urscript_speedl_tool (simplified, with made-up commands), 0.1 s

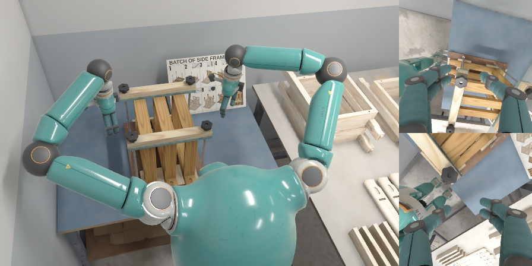R 161 910 904, 0 100 -1, 37 1 93, 53, tips 0 -35 145, 12 34 146, -12 34 146. L -251 910 798, 0 100 0, -40 0 92, 52, tips 0 35 146, 12 -34 147, -12 -34 147. Base. Camera 1360, 5 76 65, 100 -7 0

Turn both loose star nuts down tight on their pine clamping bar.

halt
